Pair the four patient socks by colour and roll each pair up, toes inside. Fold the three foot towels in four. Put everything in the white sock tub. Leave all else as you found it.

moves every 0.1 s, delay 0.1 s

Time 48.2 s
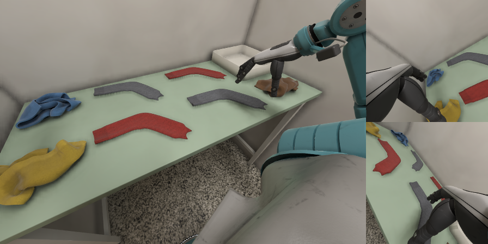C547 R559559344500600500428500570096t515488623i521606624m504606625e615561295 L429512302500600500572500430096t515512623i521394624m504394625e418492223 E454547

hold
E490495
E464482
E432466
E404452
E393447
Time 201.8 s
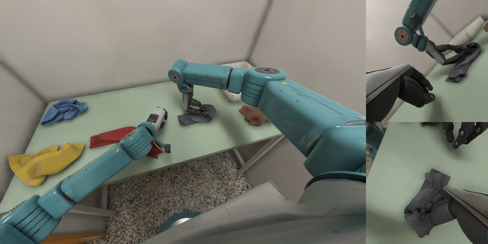C552 R522616357585553494448585503000t515537626i522552626m504551626e552557325 L476614341509587549483550415008t515465624i521442625m504442625e411592250 E478552

R510500500500505500500
R510500500500505500500
R509501499500504500500
R509501499500504500500
R507501499500504500500
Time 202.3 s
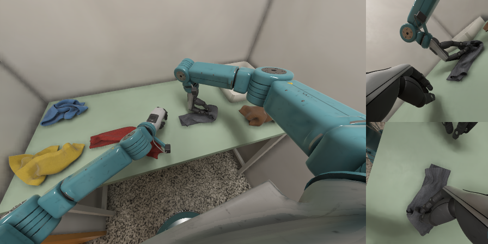C552 R527616357584553487448585507000t515537626i522552626m504551626e556557325 L476614341509587549483550415008t515465624i521442625m504442625e411592250 E478552

R504500499
R502500499500501500500
hold
hold
hold
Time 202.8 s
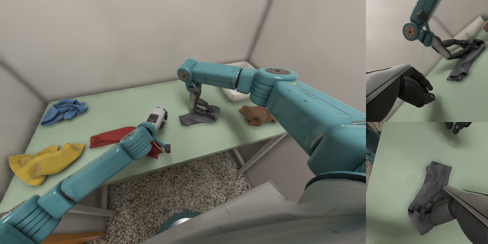C552 R529616356584553484448585509000t515537626i522552626m504551626e558557325 L476614341509587549483550415008t515465624i521442625m504442625e411592250 E478552

R499499501500500499500
R497499501500499498500
R495499500500498496500
R493499500500498495500
R492499501500498497500
R492500501500497499500
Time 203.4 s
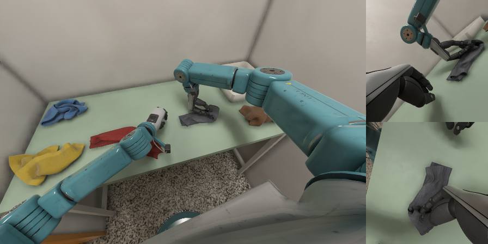C552 R527616357586548486452588508000t515537626i522552626m504551626e554557325 L476614341509587549483550415008t515465624i521442625m504442625e411592250 E478552

R493501501500496499500
R493501501
R494501500500498500500
R496501500500498500500
hold
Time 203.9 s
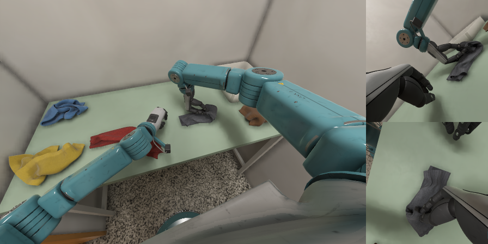C552 R524616357588547490453588506000t515537626i522552626m504551626e550557325 L476614341509587549483550415008t515465624i521442625m504442625e411592250 E478552

hold
hold
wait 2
R501498500500500503500t501511497i499495498m500498499
R502496500500500505500t500501498i499504500m500506500e512494502
R503496500500501506500t500491499i499514500m500515500
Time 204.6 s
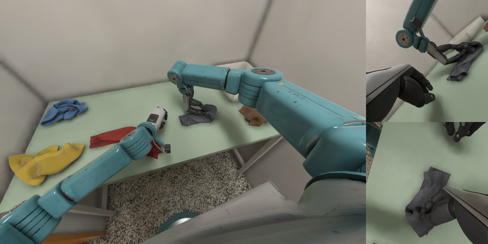C552 R523616357587548491452588505000t515537626i522552626m504551626e550557325 L476614341509587549483550415008t515465624i521442625m504442625e411592250 E478552

R502496500501501506500t500487499i499516499m500515499
R502496500501501506500t500487500i500513500m500512500
R502496500501500506500t500493500
R503496500500500506500i500502500
R502497500500501506500
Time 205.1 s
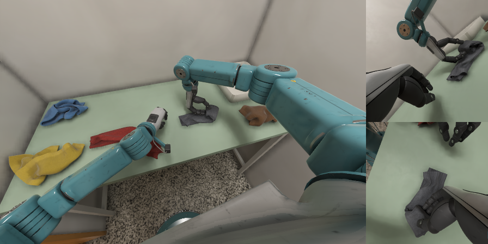C552 R524614357581558491443582507029t515525624i521569626m504569625e558555325 L476614341509587549483550415008t515465624i521442625m504442625e411592250 E478552

R501498500
hold
hold
R498500497500500501500
R496500493
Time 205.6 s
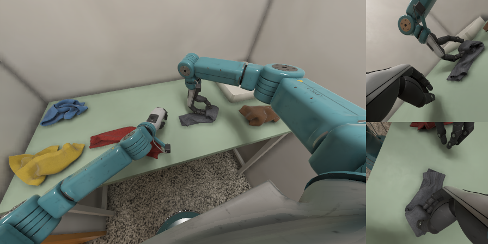C552 R524613357578562490439579507030t515524624i521569625m504569625e561555325 L476614341509587549483550415008t515465624i521442625m504442625e411592250 E478552

R495500488500500503500
R493500484501500504500
R492499480501500505500
R492498478500500506500
R495497483500500508500
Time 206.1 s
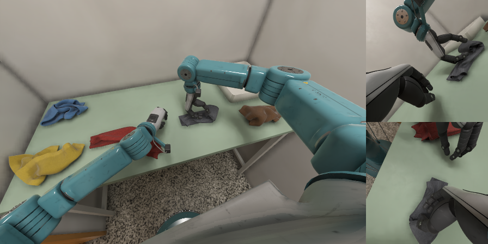C552 R521613349574567491433574508030t515524624i521569625m504569625e565556324 L476614341510587549483550415008t515465624i521442625m504442625e411592250 E478552

R499496490501500509500
R502494496501500510500
R503493498501500512500
R503491499501500514500
R504491499501500515500
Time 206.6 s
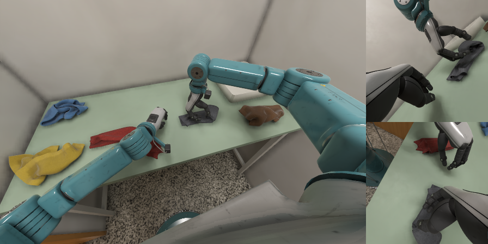C552 R520611345560580493421560509030t515524624i521569625m504569625e575556322 L476614341510587549483550415008t515465624i521442625m504442625e411592250 E478552

R505491500502500516500
R505492500502500516500
R505492500502501516500
R506493501501501516500
R506495502501500516500
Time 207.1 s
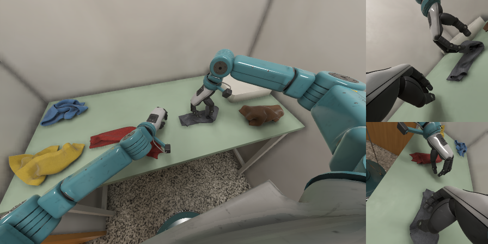C552 R521607345534594496407535511030t515524624i521569625m504569625e590556316 L476614341510587549483550415008t515465624i521442625m504442625e411592250 E478552

R506496502502500515500
R507497503502501514500
R508497505502501514500
R509498508502501515500
R509498509502501515500
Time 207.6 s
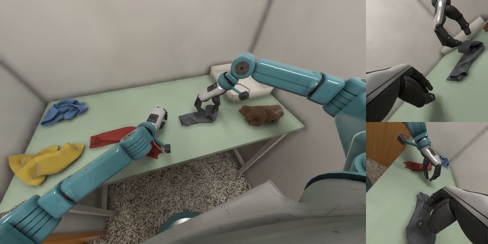C552 R524605347508600499401508512030t515524624i521569625m504569625e602555307 L476614341510587549483550415008t515465624i521442625m504442625e411592250 E478552

R510498511502501514500
R510499512502501514500
R510500512502501513500
R510500511501501512500
R508500508501501509500
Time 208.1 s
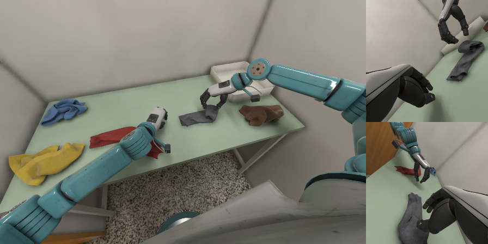C552 R528604353483598503403482514030t515524624i521569625m504569625e609554301 L476614341510587549483550415008t515465624i521442625m504442625e411592250 E478552

R505500506501501506500
hold
R501500501500500501500
hold
hold
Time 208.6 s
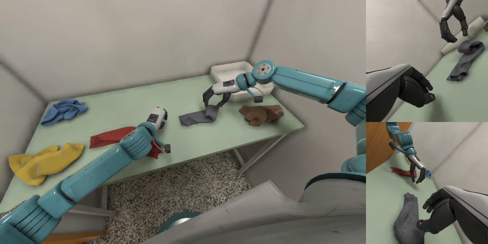C552 R530604355475597504404474515030t515524624i521569625m504569625e611555299 L476614341509587549483550415008t515465624i521442625m504442625e411592250 E478552

hold
R501501500501501503500t500495500i500505500m500505500
R502501500501502507500t500489500i500511500m500511500
R503502500502503511500t500487500i500513500m500513500
R504504500503504514500
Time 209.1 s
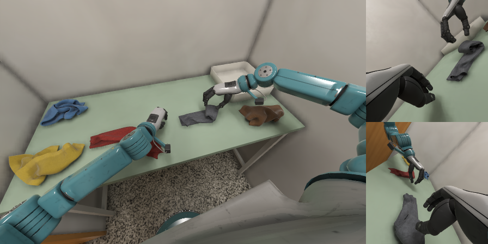C552 R530604355468595505407468516045t515517625i521577625m504577625e612555297 L476614341509587549483550415008t515465624i521442625m504442625e411592250 E478552

R505506499503505515500
R504508500503505514500
R502509500503504511500
R502510500502503509500
R501511500501502506500
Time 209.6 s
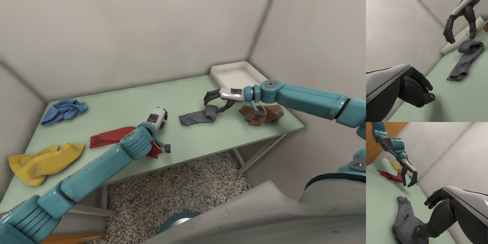C552 R531607355448584513418446521058t515510624i521583625m504583625e615558292 L476614341510587549483550415008t515465624i521442625m504442625e411592250 E478552

R500513500
R498515500e495516497
R498517500e494519496
R498515500e494517497
R498510501
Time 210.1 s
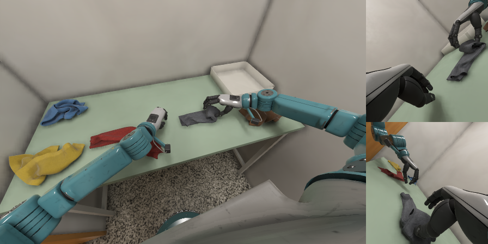C552 R531615356445582514421443521058t515510624i521583625m504584625e613566290 L476615341509587549483550415008t515465624i521442625m504442625e411592250 E478552

R498506500
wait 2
Rt501496500
Rt501495500
hold
Rt500505500i500494500m500494500
Rt500511500i500489500m500489500
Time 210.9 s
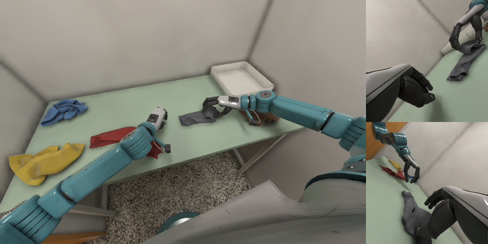C552 R530616356445582514421443522055t515513624i521583625m504583625e612568290 L476614341509587549483550415008t515465624i521442625m504442625e411592250 E478552

Rt500511500i500488500m500488500
Rt500509500i500488500m500488500
Rt500508500i500488500m500488500
Rt500509500i500495500m500494500
Rt500502501i500494500m500494500
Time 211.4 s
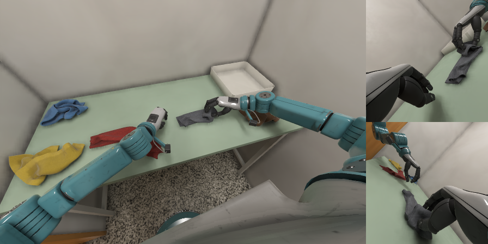C552 R530617356445582514421443522022t515528624i521565626m504565626e612569289 L476614341509587549483550415008t515465624i521442625m504442625e411592250 E478552

Rt500503500
Rt500500499i500498499m500498499
Rt501507499i500496499m500497499
Rt501509498i500495499m500497499
Ri500495499
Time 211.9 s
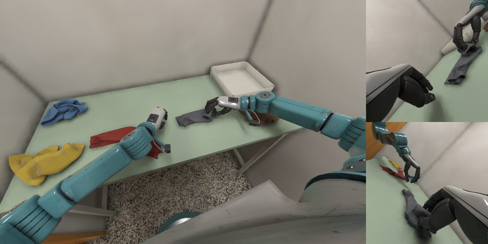C552 R530617356445582514421443521012t515533624i521560625m504560625e612569289 L476614341509587549483550415008t515465624i521442625m504442625e411592250 E478552

Ri500496499m500497499
hold
Rt500503499
Rt500502500i500498500m500499500
Rt500501500i500499500
Rt500501500
Rt500501500
hold
Rt500501500i500499500
Rt500501500
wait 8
R500499500500499498500
R499499500499499496500
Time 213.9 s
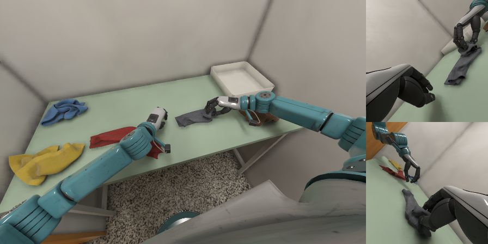C552 R530617356445582514421443521009t515534624i521558625m504558625e612569289 L476614341509587549483550415008t515465624i521442625m504442625e411592250 E478552

R497498501499498493500e498496505
R496498501498498490500
R495497501497497488500
R495497501497497487500
R495497501497497487500
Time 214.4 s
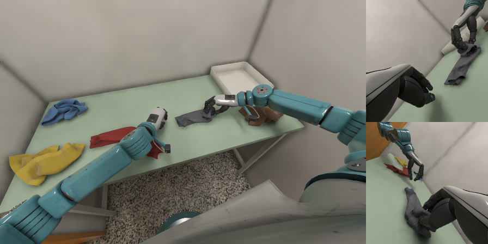C552 R530615352457590510412456519009t515534625i521558625m504558625e613564290 L478613336509587549484550415008t515465624i521442625m504442625e414590244 E478552

R495497500497497487500
R495497500497497487500
R495498501498497487500
R495498501498497486500
R495498500498497486500
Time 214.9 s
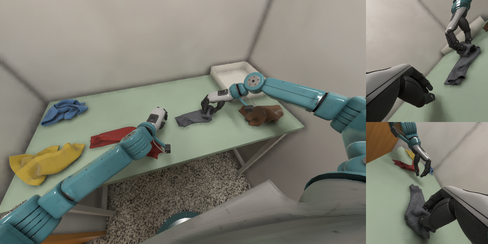C552 R529614352479598504404479516009t515534625i521558625m504558625e609560297 L478613336509587549484550415008t515465624i521442625m504442625e414590244 E478552

R494499500498497487500
R494500500498497487500
R494499500498497486500
R495499500499497486500
R495500500499497486500
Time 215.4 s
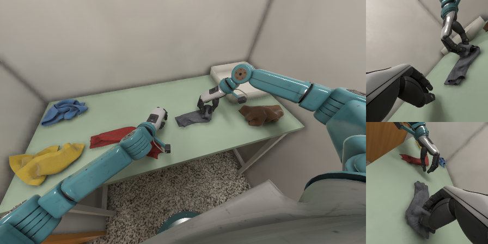C552 R527614352504600500401504511009t515534625i521558625m504558625e601560304 L478613336509587549484550415008t515465624i521442625m504442625e414590244 E478552

R495500500499497487500
R494500500499497487500
R494501500499497486500
R494501500499498486500
R495501500500497486500
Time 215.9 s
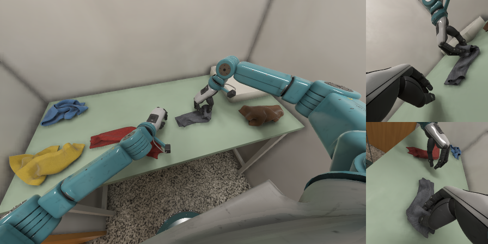C552 R525614352528596499404528505009t515534625i521558625m504558625e591559311 L478613336509587549484550415008t515465624i521442625m504442625e414590244 E478552

R495501500500497486500
R495501500500497486500
R495501499499497486500
R494501499500497487500
R494502500500497487500
